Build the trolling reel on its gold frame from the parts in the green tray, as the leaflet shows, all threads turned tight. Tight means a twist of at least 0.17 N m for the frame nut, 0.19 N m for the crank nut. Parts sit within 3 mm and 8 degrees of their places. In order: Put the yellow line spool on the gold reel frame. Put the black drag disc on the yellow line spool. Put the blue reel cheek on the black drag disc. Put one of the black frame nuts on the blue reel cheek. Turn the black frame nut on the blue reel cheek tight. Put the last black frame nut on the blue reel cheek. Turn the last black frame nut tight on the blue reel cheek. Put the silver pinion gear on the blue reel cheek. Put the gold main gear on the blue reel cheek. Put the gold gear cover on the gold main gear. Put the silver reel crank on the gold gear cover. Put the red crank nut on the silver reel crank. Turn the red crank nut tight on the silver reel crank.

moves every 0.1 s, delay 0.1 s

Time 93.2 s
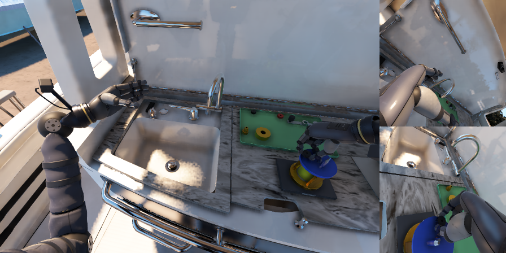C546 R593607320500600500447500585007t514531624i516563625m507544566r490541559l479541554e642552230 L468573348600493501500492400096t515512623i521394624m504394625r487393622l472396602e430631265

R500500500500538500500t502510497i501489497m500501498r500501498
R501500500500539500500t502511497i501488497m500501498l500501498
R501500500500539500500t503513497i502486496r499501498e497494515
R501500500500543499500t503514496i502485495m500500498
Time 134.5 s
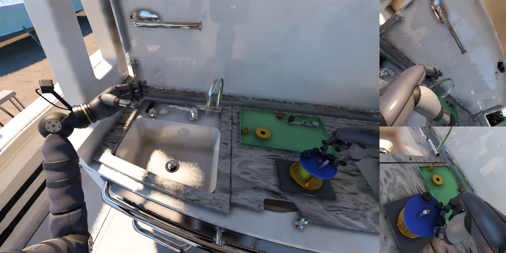C546 R609607317500600499450501586014t515526624i515568625m506544573r490540565l479539559e643555221 L468574349600493501501492400096t515512623i521394624m504394625r487393622l472396602e430631265

R500500500500458500500r500500501
R500500500500453500500e498494533 Le500501500
R498500500500450501500t500503500i500497500
R498499501501459501500t500504500i500496500
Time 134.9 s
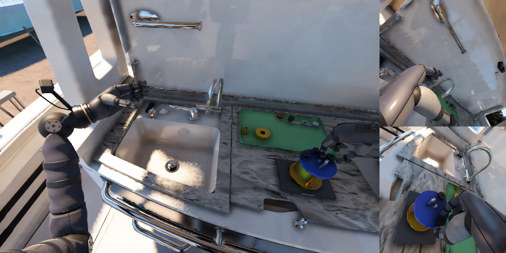C546 R609607317500600500409500542014t515526624i515567625m506544574r490540566l479539560e642553230 L468574349600493501501492400096t515512623i521394624m504394625r487393622l472396602e430631265

R499501500500472500500t500504500i500495500
R500500500500485500500t500499500i500495500
Ri500495500
Rt500503499i500498499
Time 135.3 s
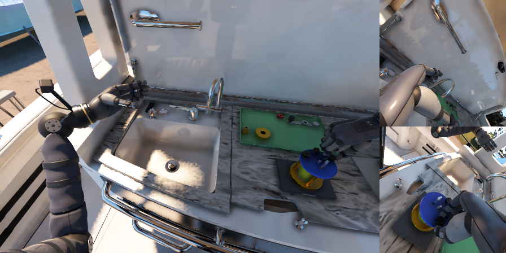C546 R609607317499600500400499507011t515527624i515562626m506544574r490540566l479539560e640553242 L468574348600493501501492400096t515512623i521394624m504394625r487393622l472396602e430631265

Rt501509498i501493497m500500498r500501498l500500499
R501501499499502499500t501514497i502489496m500500497r500500497l501500497
R501500499500509499500t501515496i502487496r500500497
R500500500500519500500m500500497r500500497l501501497
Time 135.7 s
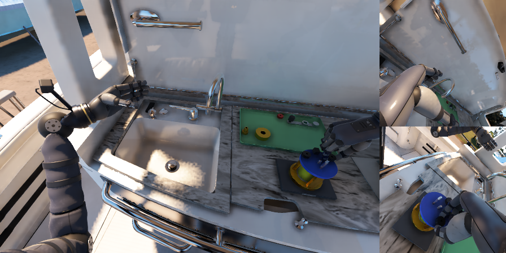C546 R609607317500600500401500510008t515530624i516561625m506544572r490540564l479539558e641553241 L468574348600493501501492400096t515512623i521394624m504394625r487393622l472396602e430631265

R500500500500533500500m500500497r500500497l501501497
R501500499500544500500m500500497r500500497
R501500499500546500500m500500497r500500497l500500498
R501500500500545500500
